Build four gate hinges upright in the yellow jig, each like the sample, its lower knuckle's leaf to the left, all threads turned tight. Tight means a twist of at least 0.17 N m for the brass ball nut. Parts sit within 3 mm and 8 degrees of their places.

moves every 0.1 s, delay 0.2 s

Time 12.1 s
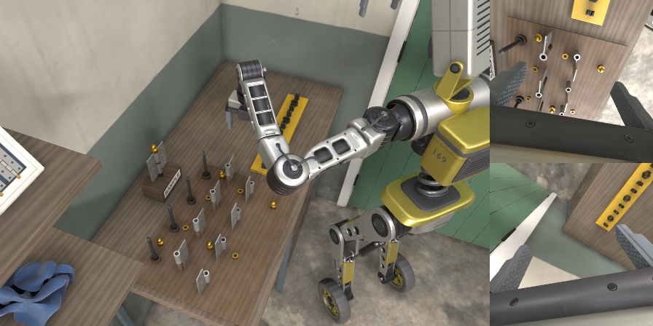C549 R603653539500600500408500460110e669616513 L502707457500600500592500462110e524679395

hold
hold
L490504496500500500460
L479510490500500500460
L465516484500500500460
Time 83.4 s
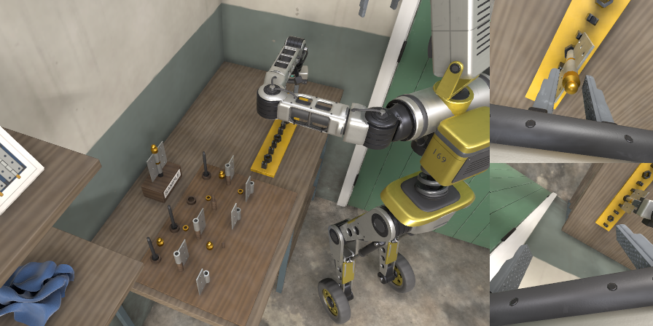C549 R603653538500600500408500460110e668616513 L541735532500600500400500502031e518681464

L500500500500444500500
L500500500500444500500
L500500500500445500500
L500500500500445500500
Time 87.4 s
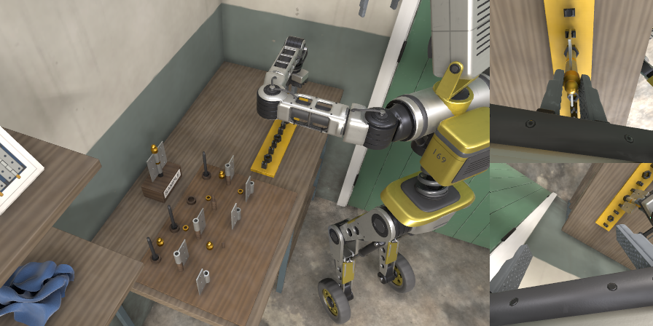C549 R603653539500600500408500460110e668616512 L541735533500600500572500431020e518681464

L500500500500550500500
L500500500500486500500
hold
hold
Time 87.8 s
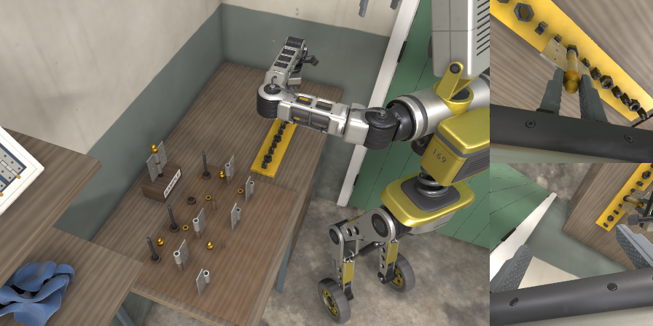C549 R603653538500600500408500460110e668616512 L541735533500600500502500400021e518680464

hold
hold
L500500500500522500500
L500500500500545500500
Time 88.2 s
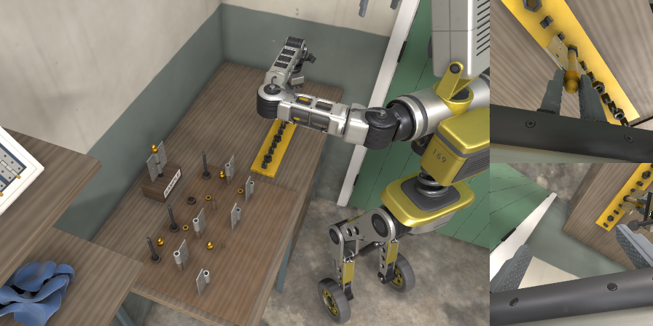C549 R603653539500600500408500460110e668616512 L541735533500600500531500405020e518681464

L500500500500554500500
L500500500500551500500
L500500500500532500500
L500500500500512500500
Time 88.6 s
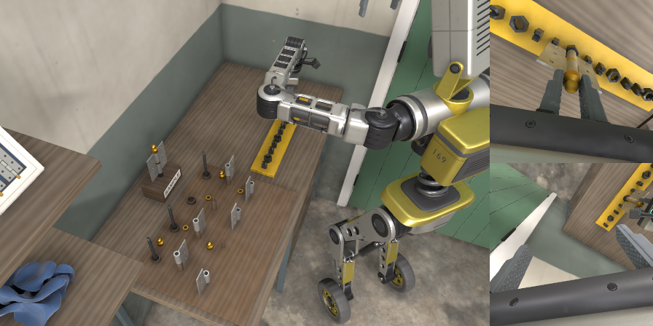C549 R603653539500600500408500460110e668616513 L541735533501600500480500402021e518681464

hold
hold
L500500500500501500518
hold
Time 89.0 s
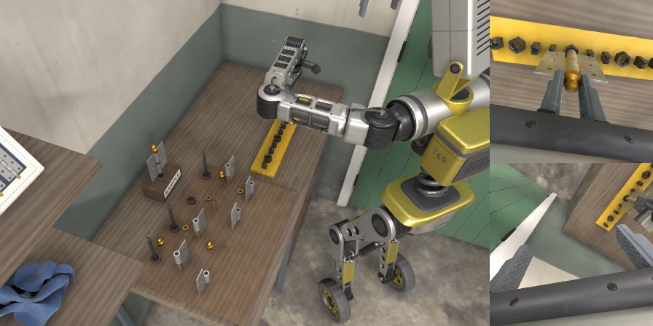C549 R603653539500600500408500460110e668616513 L541735533501600500454500411020e518681464

hold
hold
hold
hold
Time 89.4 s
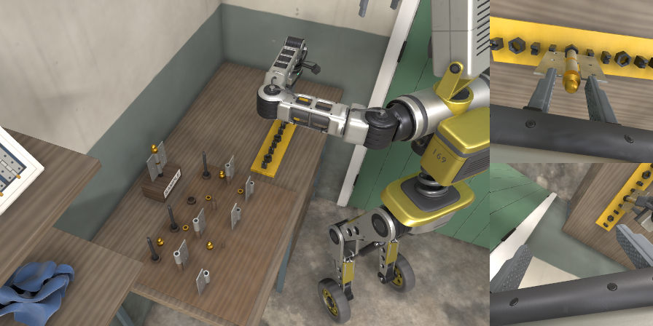C549 R603653539500600500408500460110e668616512 L541735533501600500453500412038e518681464

L500482500
L498465498500499500504
L487464487500491500500
L472475474500482500500
L461489464500476500500
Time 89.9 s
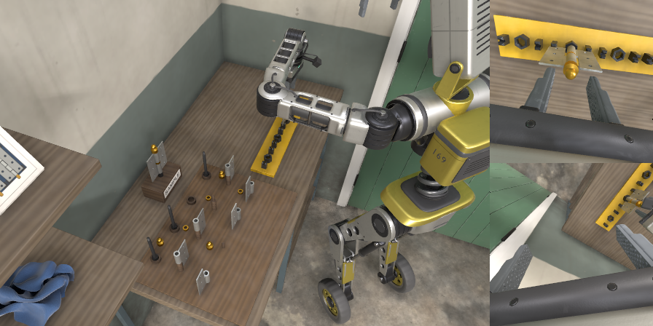C549 R604653539500600500408500460110e668616513 L540726532501600500455501411042e518678464

L457500460500473500500
L455505458499471500500
L455505458499471500500
L455505458500471500500
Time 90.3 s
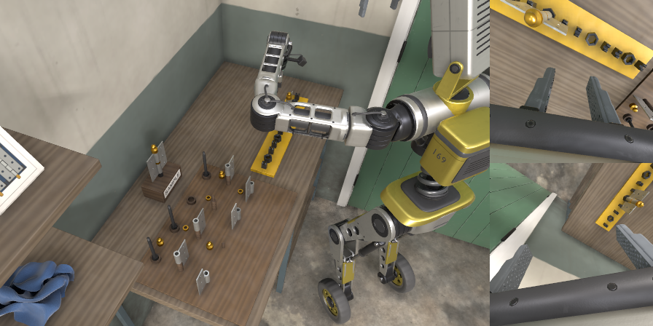C549 R603653538500600500408500460110e668616513 L523722516500600501490501400042e513677448

L455505458500472500500
L455504458499472500500
L455504458499471500500
L455505458499471500500
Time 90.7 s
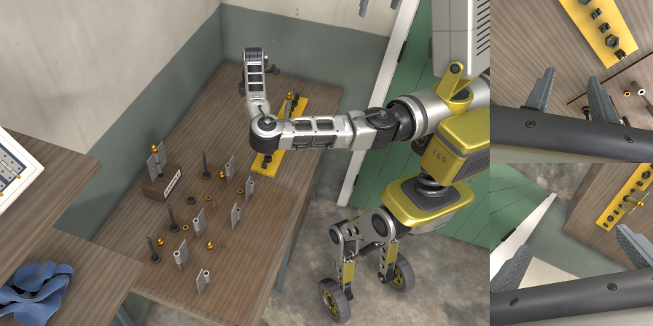C549 R603653538500600500408500460110e668616513 L501724496501600501538500408042e513679425

L455505458500471501500
L455505459500471501500
L456505459500472500500
L459506462500474500500
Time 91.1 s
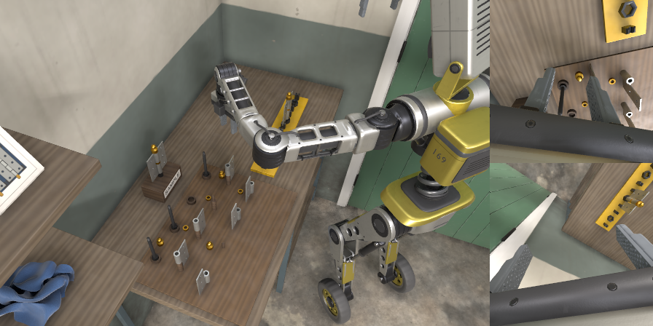C549 R603653539500600500408500460110e668616513 L483726480500600500570500429042e515679416

L465507467499478501500
L477510479499486501500
L489513491500493501500
L497509498
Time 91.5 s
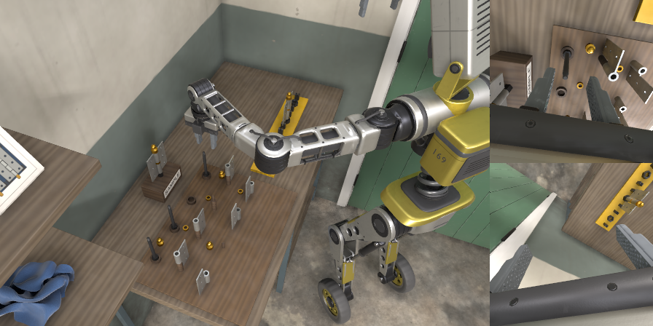C549 R603653538500600500408500460110e668616513 L467729465500600500591500458042e516679412

hold
hold
hold
hold
L500511500
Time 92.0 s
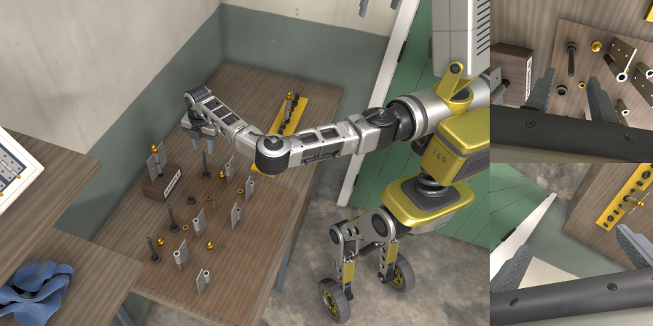C549 R603653539500600500408500460110e668616513 L465732463500600500592500462042e516680412

L500523500500500499500
L500532500
L500535501500499500500
L500529500
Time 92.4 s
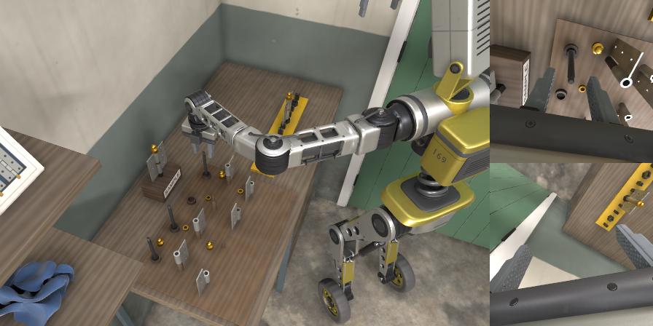C549 R603653538500600500408500460110e668616512 L465739463500600500592500462042e516680412

L500519500
L500509500
L500503500
hold
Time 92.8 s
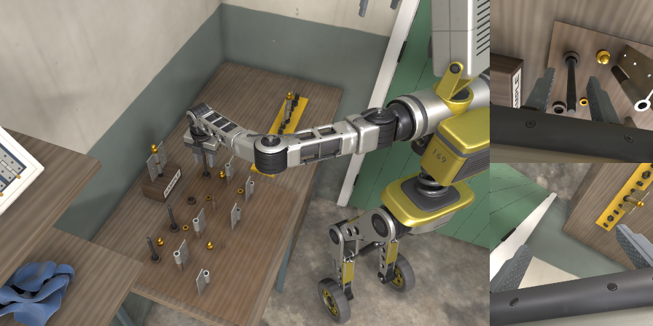C549 R603653538500600500408500460110e668616512 L465750464500600500593500462042e515682413

L500500500500500500460
L500500500500500500460
L500500500500500500473
hold
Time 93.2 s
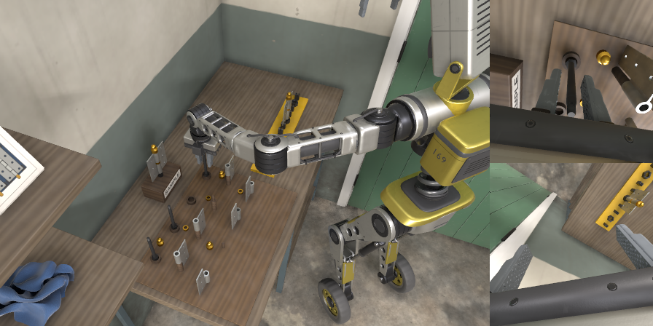C549 R603653539500600500408500460110e668616512 L465750464500600500593500462012e515682413

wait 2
L500489500
L502478502
L512469514
L524465528
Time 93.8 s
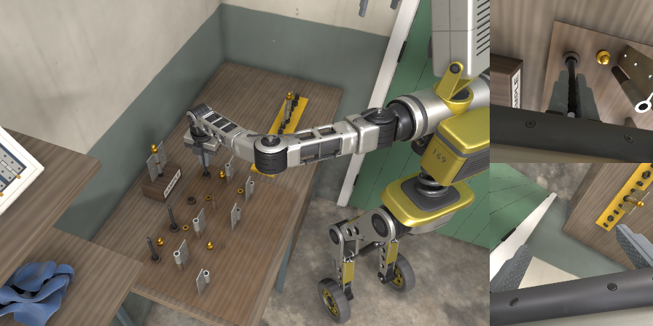C549 R603653539500600500408500460110e668616513 L465748464500600500593500462009e516681413

L535470539
L541478546
L543482549
L543483549
